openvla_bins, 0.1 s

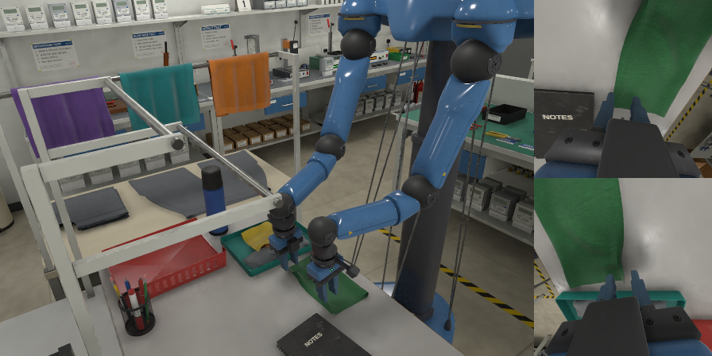R 71 268 1223, 14 85 51, -79 41 -45, 30. L 173 325 1094, 15 85 50, 79 -41 46, 31. Base. Camera 834, -5 -89 -45

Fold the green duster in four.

128 123 126 126 127 130 88 128 123 126 127 127 129 84 128 128 128
